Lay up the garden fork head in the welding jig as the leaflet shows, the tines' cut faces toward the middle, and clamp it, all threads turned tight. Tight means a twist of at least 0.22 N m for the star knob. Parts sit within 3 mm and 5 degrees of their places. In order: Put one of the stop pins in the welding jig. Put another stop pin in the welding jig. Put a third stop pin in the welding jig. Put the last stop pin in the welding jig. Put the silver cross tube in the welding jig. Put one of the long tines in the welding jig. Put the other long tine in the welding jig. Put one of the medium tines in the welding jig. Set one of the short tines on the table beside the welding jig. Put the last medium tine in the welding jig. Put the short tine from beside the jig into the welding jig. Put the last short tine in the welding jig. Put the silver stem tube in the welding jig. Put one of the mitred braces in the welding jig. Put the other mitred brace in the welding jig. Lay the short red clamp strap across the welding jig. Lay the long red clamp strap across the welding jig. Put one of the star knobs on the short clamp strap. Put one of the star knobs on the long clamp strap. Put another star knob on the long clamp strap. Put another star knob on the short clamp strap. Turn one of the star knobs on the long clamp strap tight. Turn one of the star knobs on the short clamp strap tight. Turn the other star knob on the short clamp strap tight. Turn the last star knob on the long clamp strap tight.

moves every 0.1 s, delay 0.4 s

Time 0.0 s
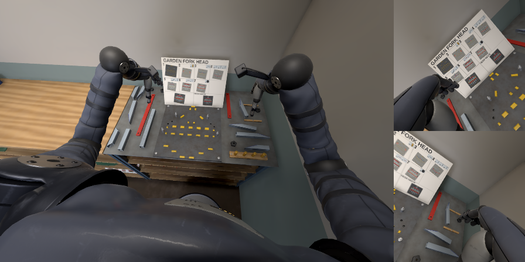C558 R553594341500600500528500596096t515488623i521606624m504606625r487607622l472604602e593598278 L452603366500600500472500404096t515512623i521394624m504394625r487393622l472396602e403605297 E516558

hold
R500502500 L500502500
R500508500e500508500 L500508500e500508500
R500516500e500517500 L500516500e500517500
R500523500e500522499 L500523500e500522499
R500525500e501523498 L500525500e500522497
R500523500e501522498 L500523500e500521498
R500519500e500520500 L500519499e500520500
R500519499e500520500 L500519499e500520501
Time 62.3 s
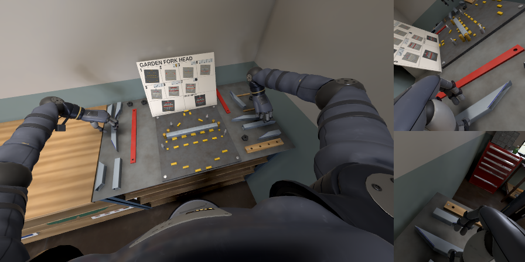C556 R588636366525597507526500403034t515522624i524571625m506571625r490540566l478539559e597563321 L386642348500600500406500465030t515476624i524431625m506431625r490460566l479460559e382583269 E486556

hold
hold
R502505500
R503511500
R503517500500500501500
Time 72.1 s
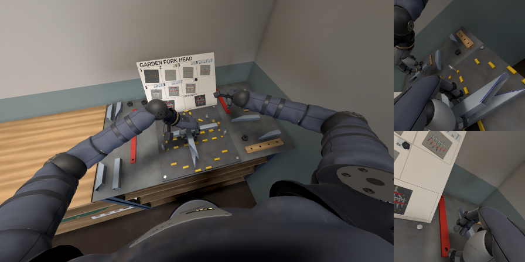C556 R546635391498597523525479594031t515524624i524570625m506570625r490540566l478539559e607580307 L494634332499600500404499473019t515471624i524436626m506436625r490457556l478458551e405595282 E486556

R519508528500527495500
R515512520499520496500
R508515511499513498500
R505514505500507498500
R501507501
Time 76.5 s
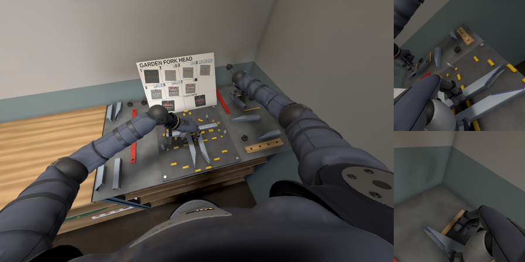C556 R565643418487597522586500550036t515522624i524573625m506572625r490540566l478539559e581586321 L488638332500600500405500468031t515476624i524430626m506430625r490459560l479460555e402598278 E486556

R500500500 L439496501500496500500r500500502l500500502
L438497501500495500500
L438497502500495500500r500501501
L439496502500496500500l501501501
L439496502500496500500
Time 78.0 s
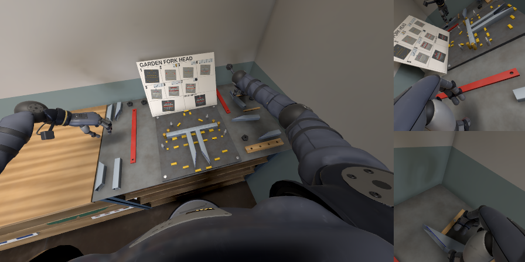C556 R565642418487597522586500550036t515522624i524573625m506572625r490540566l478539559e582586321 L386630335500600500416500445031t515476624i524430626m506430625r490460566l479461560e369579246 E486556

hold
hold
hold
R500505500
R500511500
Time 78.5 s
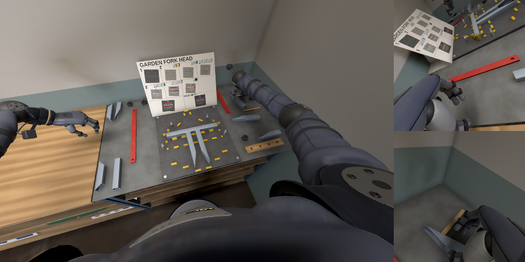C556 R565642418487597522586500550036t515522624i524573625m506572625r490540566l478539559e582586321 L375629335501600500418500443031t515476624i524430626m506430625r490460566l479461560e369578248 E486556

R500517501
R500519501
R500516500
R499511500
R500506500
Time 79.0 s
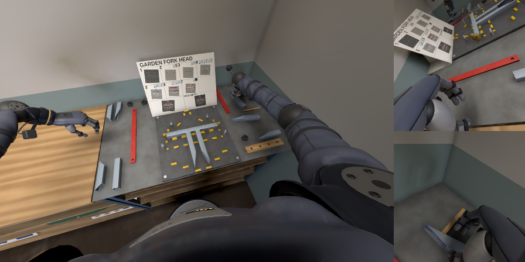C556 R565645419487597522586500550036t515522624i524573625m506572625r490540566l478539559e581587321 L375629335500600500418500443031t515476624i524430626m506430625r490460566l479461560e369578248 E486556

hold
hold
hold
hold
hold
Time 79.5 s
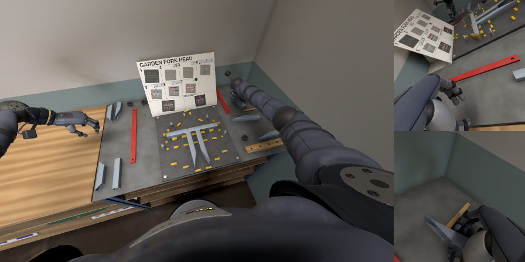C556 R565652419487597522586500550036t515522624i524573625m506572625r490540566l478539559e577589321 L375629335500600500418500443031t515476624i524430626m506430625r490460566l479461560e369578248 E486556

hold
R501499500
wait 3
Rt500506500i500496500m500495500
hold
Ri500496500m500495500
Rt500505500i500496500m500495500
Ri500496500m500495500
R500500500t500499500i500496500m500495500
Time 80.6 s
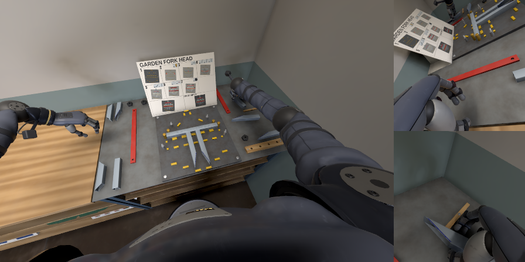C556 R565652419487597522586500550034t515523624i524572625m506571625r490540566l478539559e577589321 L375629335500600500418500443031t515476624i524430626m506430625r490460566l479461560e369578248 E486556

Ri500496501m500500499
Rt501506499i499499500m500498499
Rt501517496i499496498m500495498r500500498l501500498
Rt502524493i498492497m499490497r500500497
R500495500t502524492i499490497m499488496l501500497
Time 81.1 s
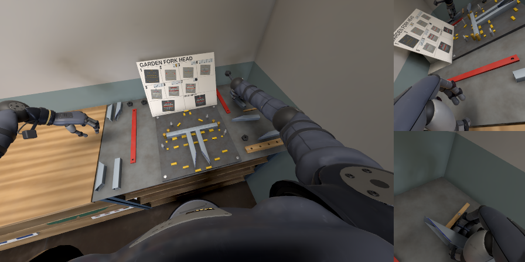C556 R565652419487597522586500550023t515527625i524566625m506565626r490540566l478539559e577589321 L375629335500600500418500443031t515476624i524430626m506430625r490460566l479461560e369578248 E486556

R500487500i499489497m499487495r500500497
R497475496500496500500r500500497l501500498e517491497
R490464487500489500500l500500498e531488492
R481462477500480501500r500500497l500500498e540489486
R472470466500471501500e542491481
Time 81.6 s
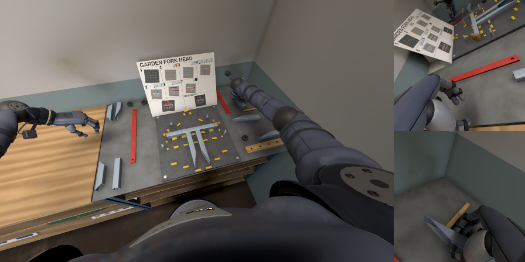C556 R565652419487597522586500550020t515530624i523565625m506565625r490540564l479539558e578589321 L375629335500600500418500443031t515476624i524430626m506430625r490460566l479461560e369578248 E486556

R466480460500466500500r500501497l500501498
R464488459499464500500 L500500500
R463494459499463500500
R463497460499463501500r499501498l500501498
R464499460499464501500
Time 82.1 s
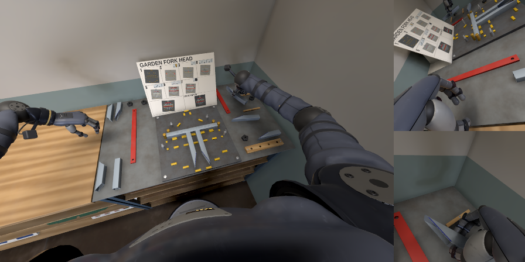C556 R557636409482597518569500573020t515530624i524564625m506564626r491540559l479540554e594584315 L375630335500600500418500443031t515476624i524430626m506430625r490460566l479461560e369578248 E486556

R464502459500464501500e512492493
R463504459500464501500
R462504460500464500500
R462504460500463500500
R462504460499463501500
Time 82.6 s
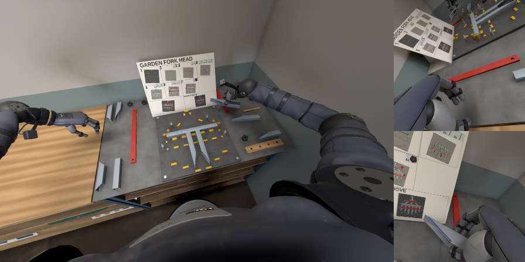C556 R537632387475597502508500600020t515530624i524564625m506564626r490542556l478541551e607581306 L375630335500600500418500443031t515476624i524430626m506430625r490460566l479461560e369578248 E486556

R462505460499464501500
R462505460500464501500
R462505459500464501500
R462505459500464500500
R461505459500464500500
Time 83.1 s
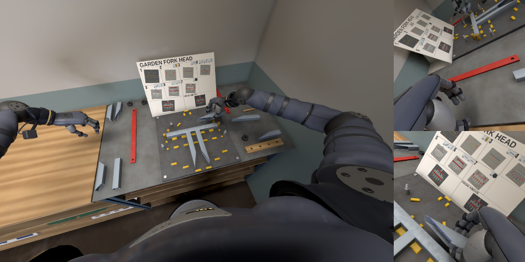C556 R519634366479597487449500586020t515530624i524564625m506564626r490542556l478541551e608579307 L375629335500600500418500443031t515476624i524430626m506430625r490460566l479461560e369578248 E486556

R461505459499464500500e464510519
R463504461499466500500e462508518
R467504464500469501500
R474505471500475501500
R484505481500484500500
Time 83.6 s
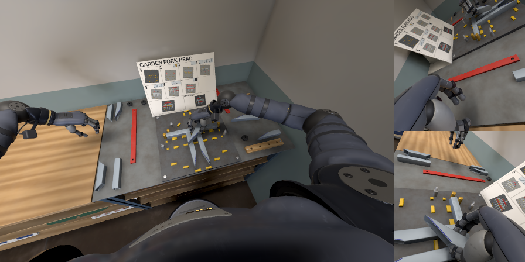C556 R499637343492597477406500534020t515530624i524564625m506564626r490542556l478541551e595585314 L375629335500600500418500443031t515476624i524430626m506430625r490460566l479461560e369578248 E486556

R492504491500492500500
R498502497
R500500499
hold
hold
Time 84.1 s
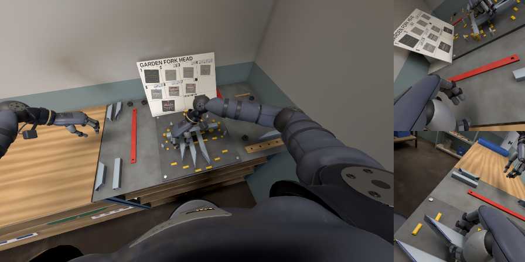C556 R482641324506597475403500476020t515530624i524564625m506564626r490542556l478541551e577589321 L375629335500600500418500443031t515476624i524430626m506430625r490460566l479461560e370578248 E486556

R499506500500499500500
R499512500500497500500
R499512500
R500509501t501522493m500487494r500501500
R500505502
